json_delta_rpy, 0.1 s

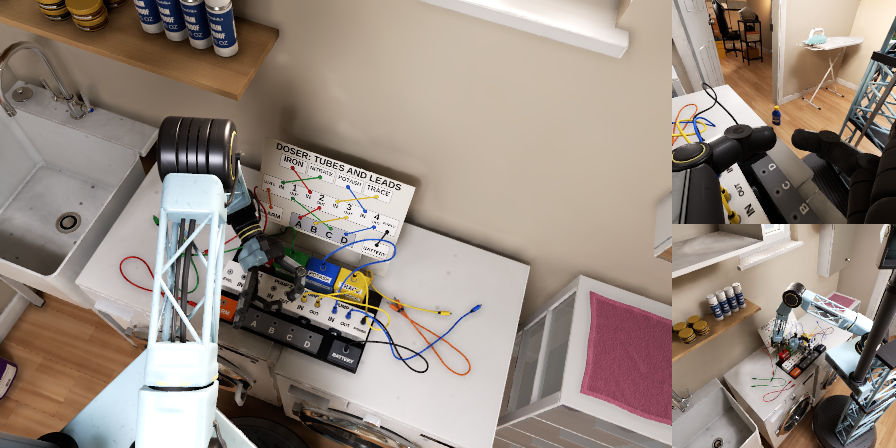R 451 160 219, -33 -91 -25, -94 34 0, 15, tips 0 -20 158, 30 122 160, 0 18 160, -30 125 157. Base. Camera 169 -161 1401, 39 28 -88, 64 -76 5

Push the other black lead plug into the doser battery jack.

{"arm": {"position": {"x": -1.7, "y": 13.7, "z": 2.8}, "rotation": {"roll": 1.0, "pitch": -0.4, "yaw": -6.5}}}
